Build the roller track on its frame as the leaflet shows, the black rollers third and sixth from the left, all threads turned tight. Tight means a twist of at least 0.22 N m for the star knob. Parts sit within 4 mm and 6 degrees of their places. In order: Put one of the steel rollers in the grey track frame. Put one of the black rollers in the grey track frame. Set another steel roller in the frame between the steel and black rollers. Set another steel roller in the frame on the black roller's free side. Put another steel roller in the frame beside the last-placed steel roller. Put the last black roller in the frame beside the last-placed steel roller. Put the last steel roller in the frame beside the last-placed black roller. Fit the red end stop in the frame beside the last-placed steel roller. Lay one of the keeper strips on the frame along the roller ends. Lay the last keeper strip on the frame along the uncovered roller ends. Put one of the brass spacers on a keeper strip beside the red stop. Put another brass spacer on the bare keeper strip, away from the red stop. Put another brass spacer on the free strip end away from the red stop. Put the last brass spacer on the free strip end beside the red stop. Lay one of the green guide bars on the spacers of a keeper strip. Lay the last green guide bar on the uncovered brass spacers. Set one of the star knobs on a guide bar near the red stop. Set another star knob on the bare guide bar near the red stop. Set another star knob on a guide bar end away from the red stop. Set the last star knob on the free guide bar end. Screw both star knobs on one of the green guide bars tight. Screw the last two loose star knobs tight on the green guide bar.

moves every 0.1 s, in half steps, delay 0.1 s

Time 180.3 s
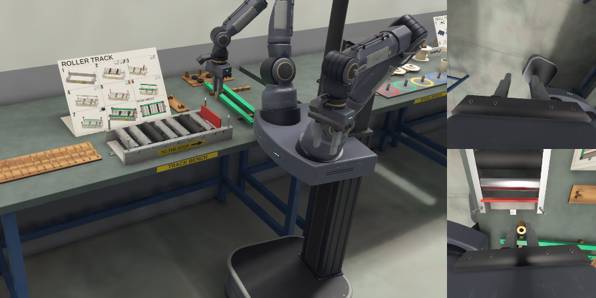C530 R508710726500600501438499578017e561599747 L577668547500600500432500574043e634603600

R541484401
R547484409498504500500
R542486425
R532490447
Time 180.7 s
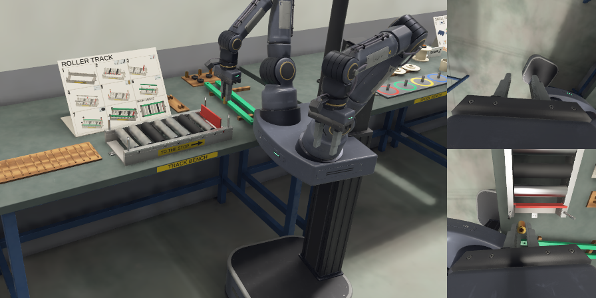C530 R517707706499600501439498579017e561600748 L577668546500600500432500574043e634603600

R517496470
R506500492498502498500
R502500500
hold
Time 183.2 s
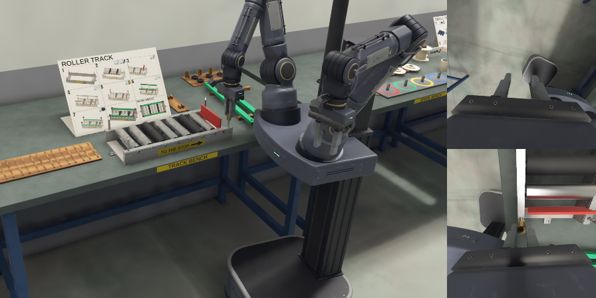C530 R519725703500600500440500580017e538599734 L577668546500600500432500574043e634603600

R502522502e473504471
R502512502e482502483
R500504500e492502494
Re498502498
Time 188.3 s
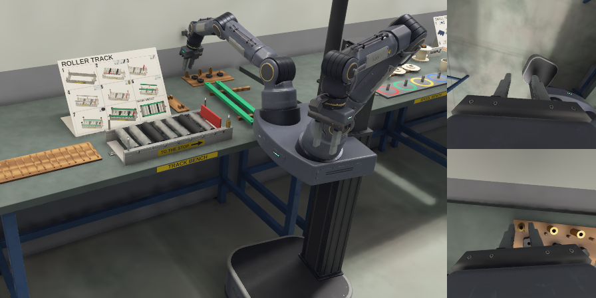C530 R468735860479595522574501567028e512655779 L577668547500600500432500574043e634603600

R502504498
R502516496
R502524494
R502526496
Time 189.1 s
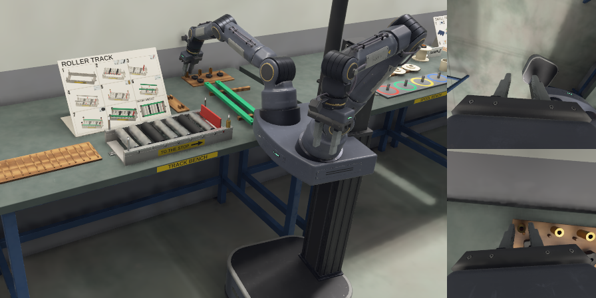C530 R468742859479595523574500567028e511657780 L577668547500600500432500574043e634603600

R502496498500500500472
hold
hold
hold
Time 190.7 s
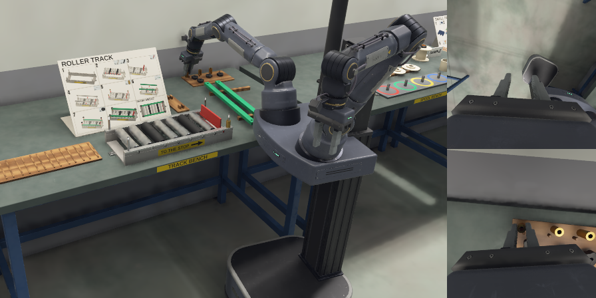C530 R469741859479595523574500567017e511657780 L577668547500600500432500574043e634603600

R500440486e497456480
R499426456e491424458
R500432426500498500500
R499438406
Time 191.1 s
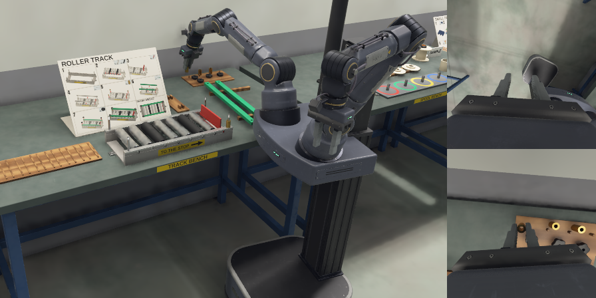C530 R468730853479595523574500567017e510641771 L577668547500600500432500574043e634603600

R499450400
R497460396
R497464394500498500500
R497468394
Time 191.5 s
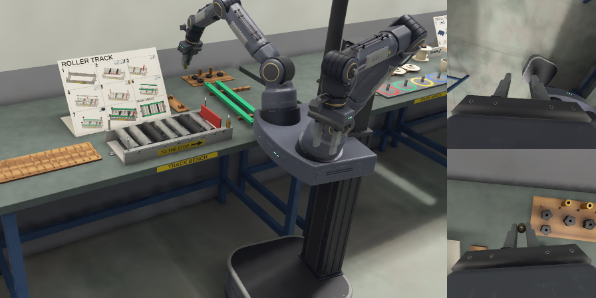C530 R467720831479595523573500568017e513622756 L577668547500600500432500574043e634603600

R497470392498498498500
R497474390
R497476390
R495476392500498500500
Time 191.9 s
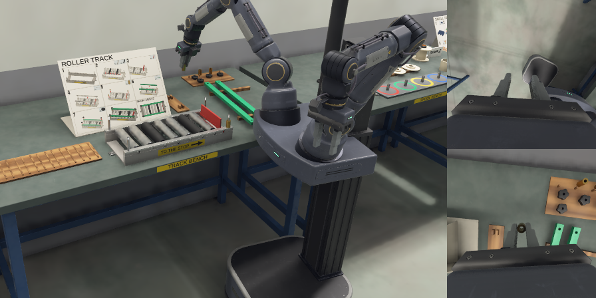C530 R467714807479595523573500569017e520610743 L577668547500600500432500574043e634603600

R493476392
R489478394500498500500
R485480394500496500500e519476449
R479482393e514482448
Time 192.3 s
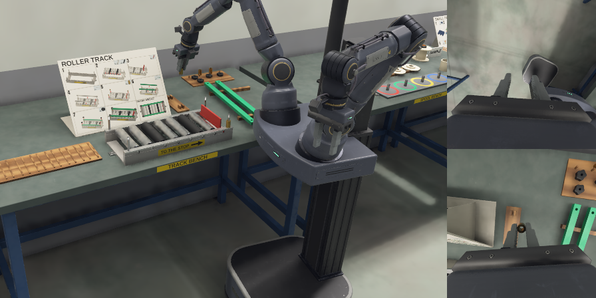C530 R465709783478595522571500570017e526603732 L577668547500600500432500574043e634603600

R473484393498496500500e509488452
R467484397498494500500e501494452
R461486399500494500500e493498452
R451490401500494500500e483506449
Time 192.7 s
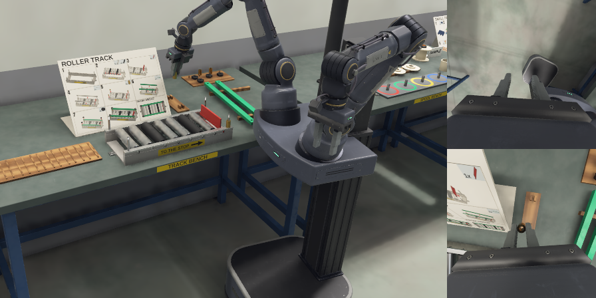C530 R458706760477595521569500572017e527601721 L577668547500600500432500574043e634603600

R443496408500492500500
R432498414500490500500
R424502422500490500500
R418506434498490500500
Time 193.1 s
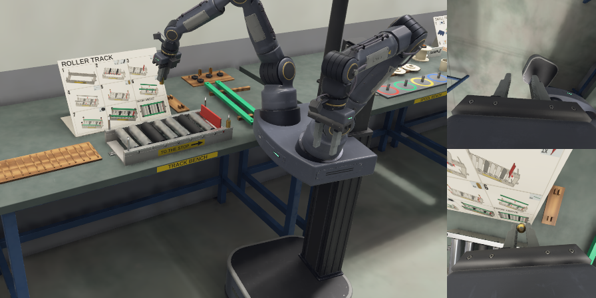C530 R444705740477595521564499577017e519606710 L577668546500600500432500574043e634603600

R412510441498490502500
R410510441500488502500
R414510437500488502500
R416510430500488502500
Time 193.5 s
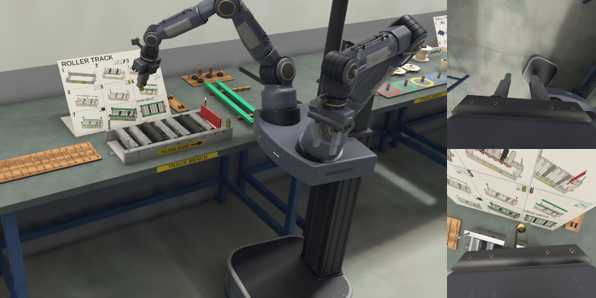C530 R424707726475595518558499582017e506617703 L577668546500600500432500574043e634603600

R424508424500488502500
R436506414498488500500
R451502407498490500500
R469500397500492502500
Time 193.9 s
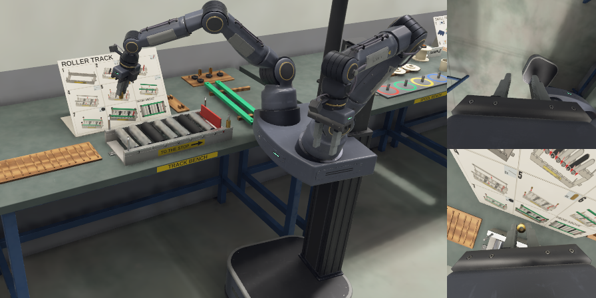C530 R409709708474595516551500586017e497629696 L577668546500600500432500574043e634603600

R485498398500494502500
R492496416500496502500
R496496438500496500500
R499498468
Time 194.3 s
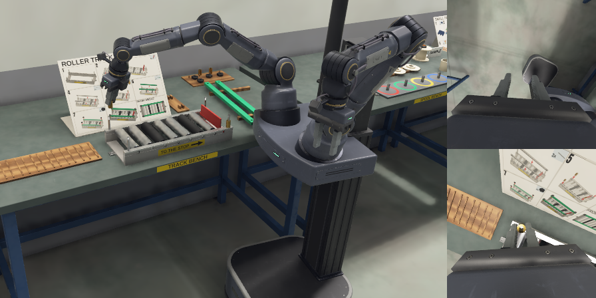C530 R405709687473595515547500588017e496635688 L577668546500600501432500574043e634603600

hold
hold
hold
hold
hold
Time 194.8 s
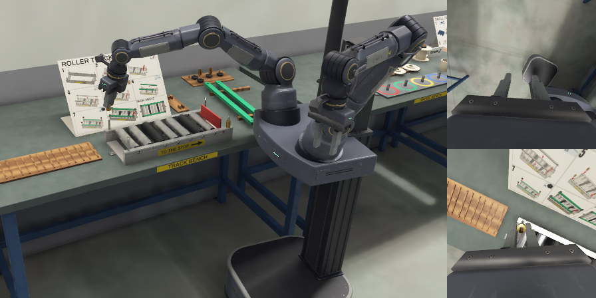C530 R405709685473595515547500588017e496635687 L577668546500600501432500574043e634603600

R502500504
hold
R500498504
hold
R502498502
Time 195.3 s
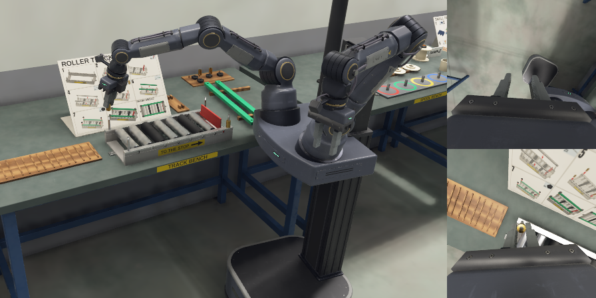C530 R405709685473595515547500588017e496635688 L577668546500600501432500574043e634603600

R502502502
R502514502
R502526502
R502526502
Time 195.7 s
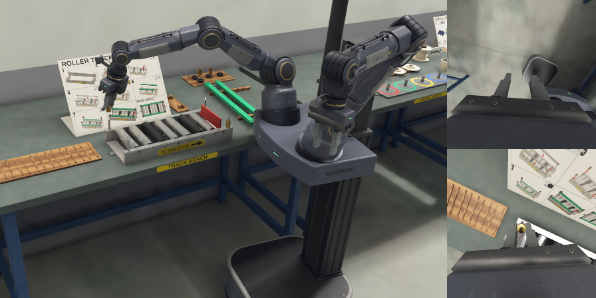C530 R405712685473595515547500589017e496636687 L577668546500600501432500574043e634603600

R502520502
R502516502
R502514502
R502508502
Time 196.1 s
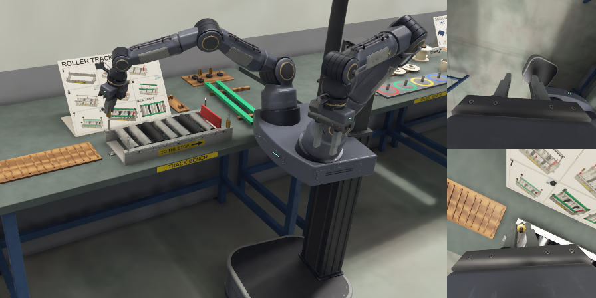C530 R405717685473595515547500588017e495638687 L577668546500600501432500574043e634603600

hold
hold
hold
R502528502
R502554502
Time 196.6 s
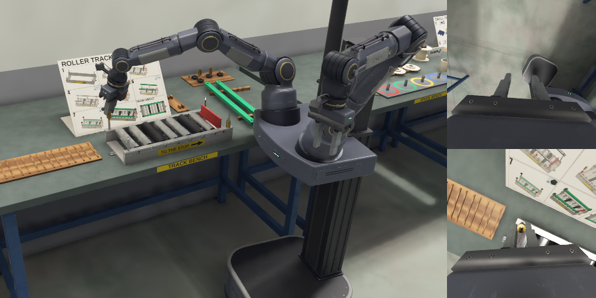C530 R405719685473595515547500588017e494639687 L577668546500600501432500574043e634603600

R502554502
R502536502
R502522502
R502512502
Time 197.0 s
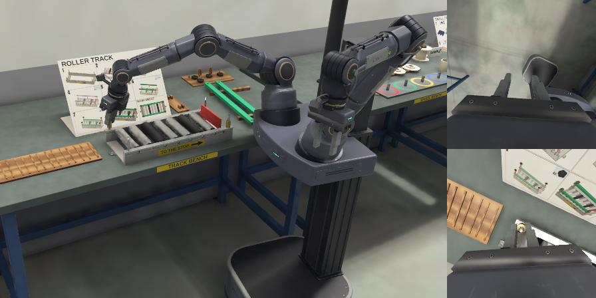C530 R405729685473595515547500588017e493643686 L577668546500600501432500574043e634603600

R502504502
hold
hold
hold
R502498502500500500511
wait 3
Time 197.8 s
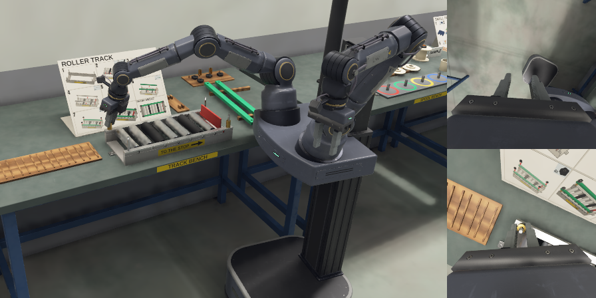C530 R405729685473595515547500588017e493643686 L577668546500600501432500574043e634603600

hold
hold
R500484500
R502458500
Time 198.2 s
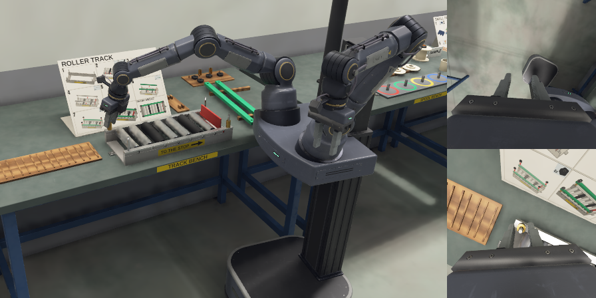C530 R405729685473595515547500588028e493643686 L577668546500600501432500574043e634603600

R506432506
R512416514e522456507
R525420533e530444511
R542436557500502500500
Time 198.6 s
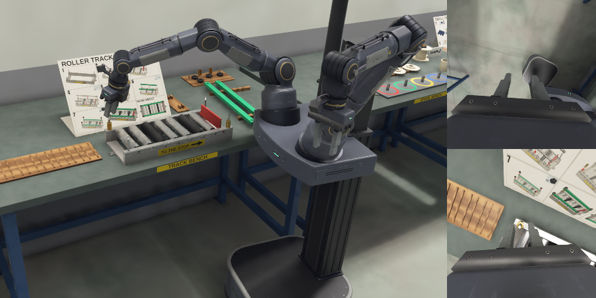C530 R406716686473595515547500588028e496636687 L577668546500600501432500574043e634603600

R556456576500504500500
R562470584500504500500
R564482584
R566488586500504500500
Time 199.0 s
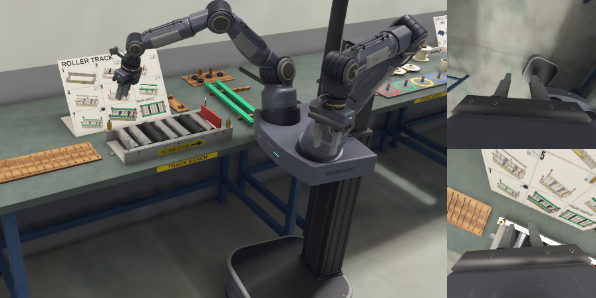C530 R418705703472595515548500587028e508617696 L577668546500600501432500574043e634603600

R565492588
R566494586500504498500
R565496590500504498500
R563498588500504500500
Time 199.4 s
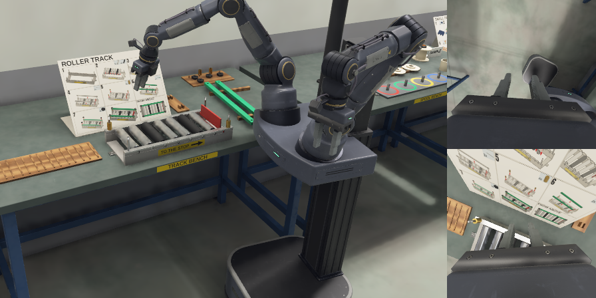C530 R432704722473595515551500586028e516608707 L577668546500600501432500574043e634603600

R561500590500506500500
R561502590
R559504592500506498500
R557506594500508500500
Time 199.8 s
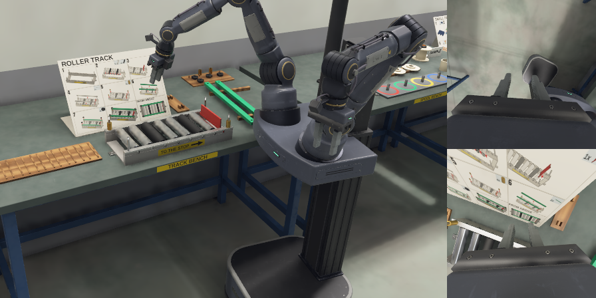C530 R446704742473595516553501585028e524603718 L577668546500600501432500574043e634603600

R553508594502508500500
R551512598502508500500
R545516599500508500500
R539520599500510500500
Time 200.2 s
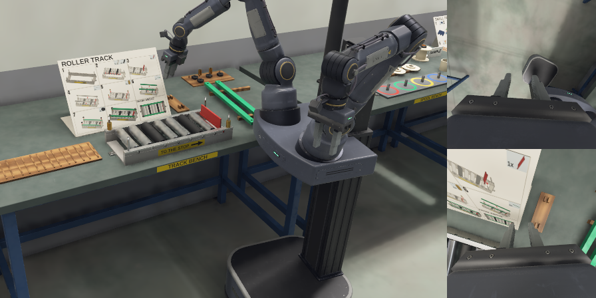C530 R457707763474595518558500581028e527602728 L577668546500600501432500574043e634603600

R533524599500512500500
R531524599500510500500
R531524601500510500500
R529524599500510500500
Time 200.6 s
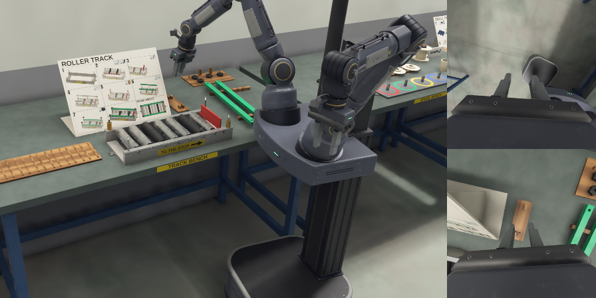C530 R464712784476595520565500576028e524606737 L577668547500600501432500574043e634603600

R527524599500508500500
R527524601500508500500
R529526601502508500500
R527526601502508500500
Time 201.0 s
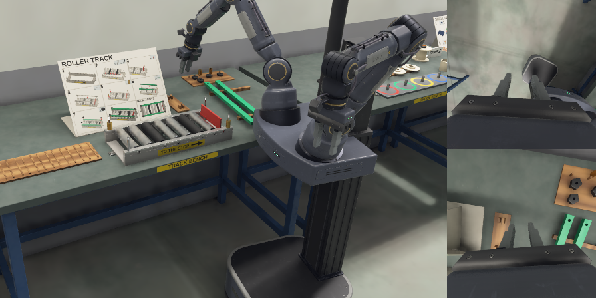C530 R470718807478595521570500572028e519613748 L577668547500600501432500574043e634603600

R527526603500508500500
R527526601500506502500
R527524601500506502500
R527524601502508500500
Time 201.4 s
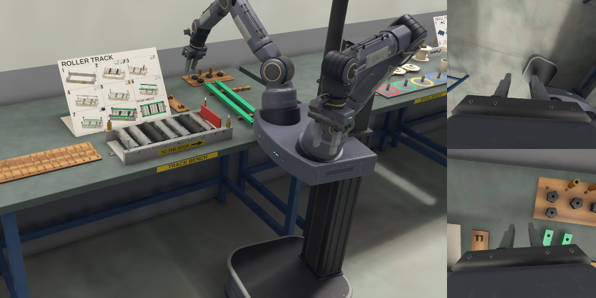C530 R475724829479595522573500568028e516624761 L577668547500600501432500574043e634603600

R525524601502508500500
R525526601500506500500
R527526601500506502500
R525524599502508502500
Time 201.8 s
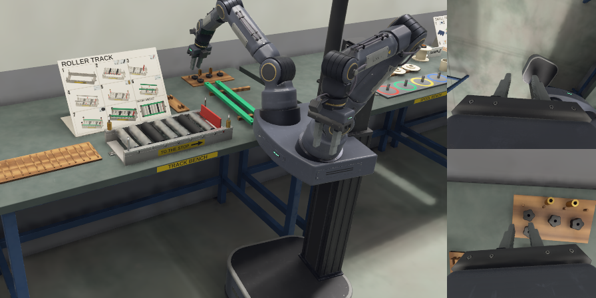C530 R480730851481595523577500564028e516639775 L577668547500600501432500574043e634603600

R522520585502506500500
R518518569502504500500
R511510542
R506502516500502500500
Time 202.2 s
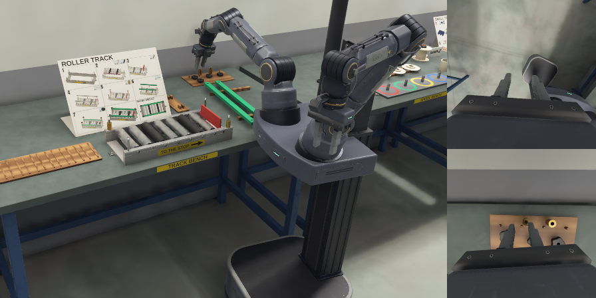C530 R484735867481595524579500561028e518652783 L577668547500600500432500574043e634603600

hold
hold
hold
hold
hold
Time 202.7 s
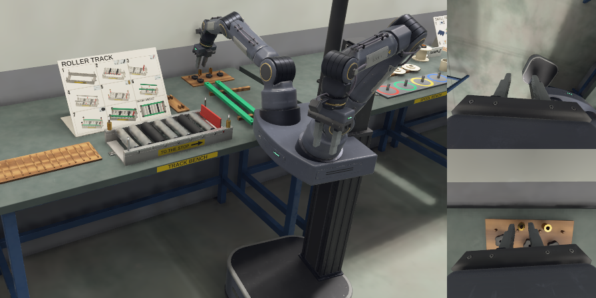C530 R485735870482595524580500561028e519655785 L577668547500600500432500574043e634603600

R500498496
hold
hold
hold
R502510498
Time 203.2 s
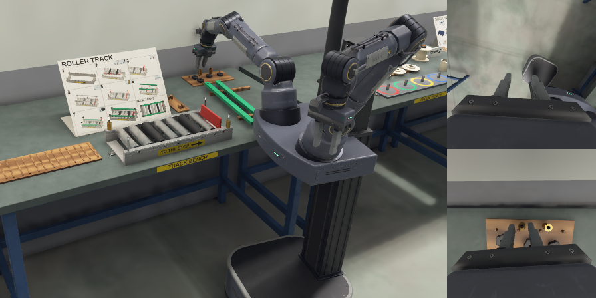C530 R485735869482595524580500561028e519655784 L577668547500600500432500574043e634603600

R502524498
R502530500
R502526500
R502514498
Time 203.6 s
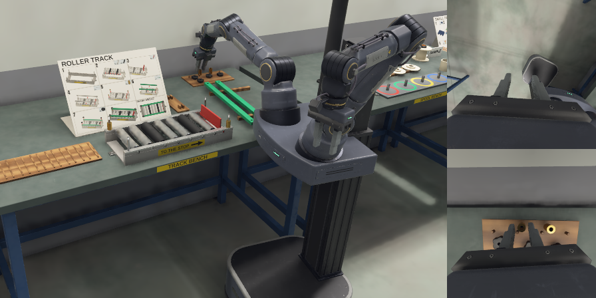C530 R485741869482595524580500561028e519658785 L577668547500600500432500574043e634603600

hold
hold
R500498498502500502472
hold
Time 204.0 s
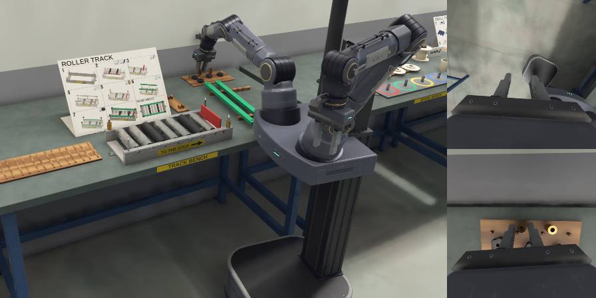C530 R485742869481595525580500560028e519658785 L577668547500600500432500574043e634603600

R500496498500500500500
hold
R502498500
hold
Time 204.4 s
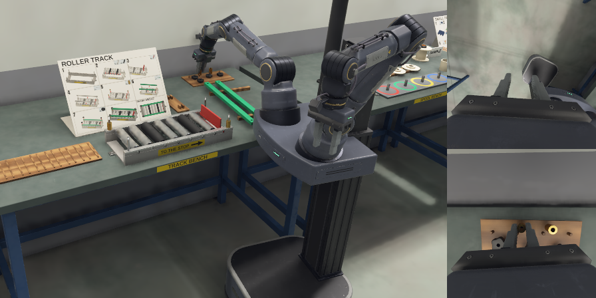C530 R485742869481595525580500560017e518658785 L577668547500600500432500574043e634603600

hold
hold
R500470494
R498444486e491458480
R493430456500502500500
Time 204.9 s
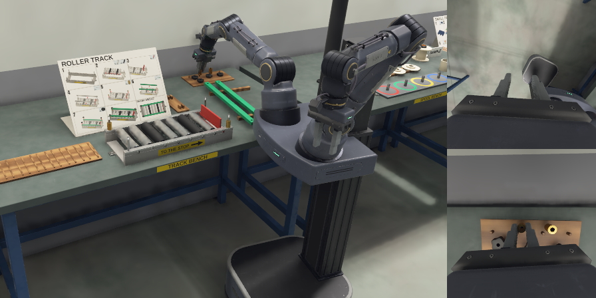C530 R485738869481595525580500560017e518654783 L577668547500600500432500574043e634603600

R488434426500504500500
R485442408500506500500
R483450399498506500500
R483460397498506498500
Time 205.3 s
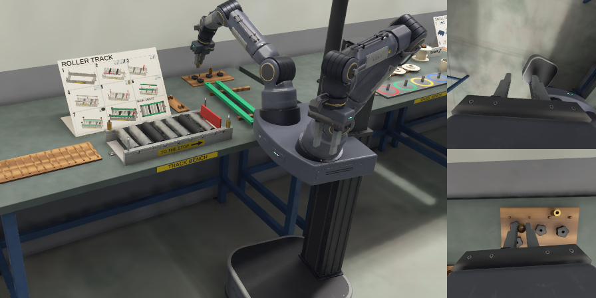C530 R482725852481595526582500558017e515632769 L577668547500600500432500574043e634603600

R483464397500506498500
R483466397500506500500
R483468395498506500500
R483472395498506498500
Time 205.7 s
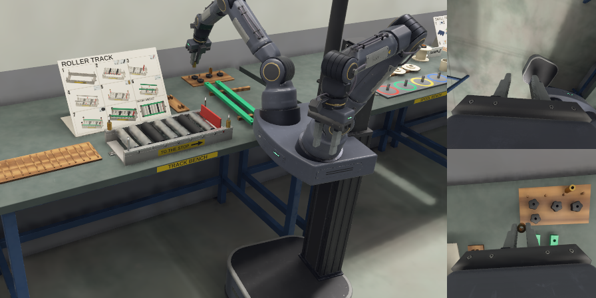C530 R477717830483595526584500554017e516618753 L577668547500600500432500574043e634603600

R481472395500506498500
R479474397500506500500
R477474395500506500500
R477476393
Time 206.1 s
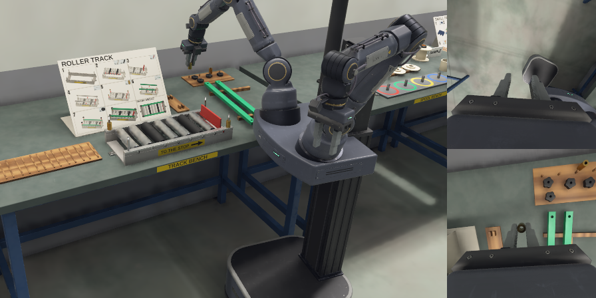C530 R473711807484595527586500550017e520608739 L577668547500600500432500574043e634603600

R475478397500504500500
R469478399e510484438
R465478399
R461482399
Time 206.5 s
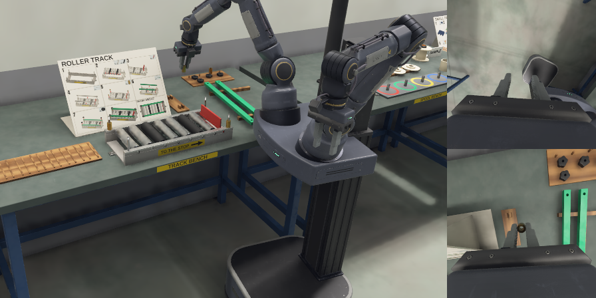C530 R466706784485595528588500548017e524604725 L577668547500600500432500574043e634603600

R457482401
R453484405498498500500
R449486404498496500500
R443488406500494500500
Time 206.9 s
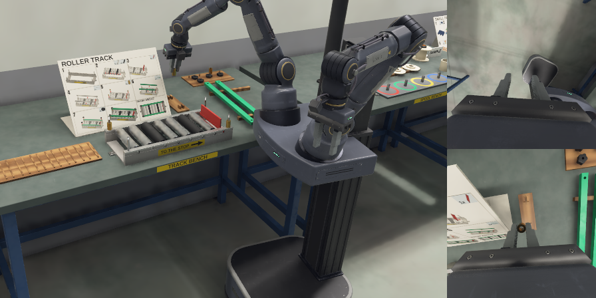C530 R456703762485595527587500549017e522604714 L577668547500600500432500574043e634603600

R439490408500492500500
R435492412500492500500
R432494418500490500500
R426494420498488502500
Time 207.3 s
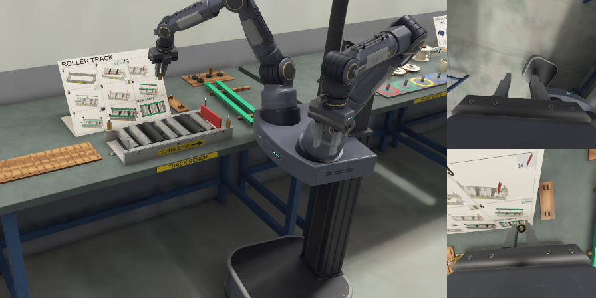C530 R442701742484595527584499554017e516609703 L577668546500600500432500574043e634603600

R424496426498488502500
R420500428500486500500
R416502428500486500500
R418504426500486502500
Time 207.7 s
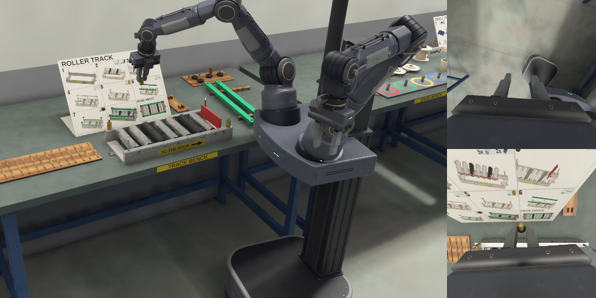C530 R427701727482595525580499560017e509615698 L577668546500600500432500574043e634603600

R424504426500486502500
R430504420498486502500
R438504414498488502500
R451506407500490500500
